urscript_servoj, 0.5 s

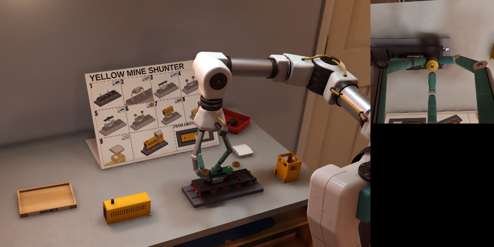R joints 103 18 -86 91 -83 96 -157, 495 58 94, 0 0 -100, 63 77 0, 29, tips 0 -21 199, 18 11 199, -18 10 200. Torso joints 264. Camera -419 768 878, 72 -50 -48, -54 -84 5
servoj([1.8060, 0.3116, -1.5076, 1.5934, -1.4530, 1.6680, -2.7345])
rq_move(212)
set_thumb([0.000, -0.021, 0.199])
set_index([0.018, 0.011, 0.199])
set_middle([-0.018, 0.010, 0.200])
set_torso([0.264])

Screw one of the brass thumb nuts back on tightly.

servoj([1.8077, 0.3114, -1.5107, 1.5916, -1.4504, 1.6648, -2.6309])
rq_move(248)
set_thumb([0.000, -0.009, 0.197])
set_index([0.004, 0.003, 0.196])
set_middle([-0.005, 0.002, 0.196])
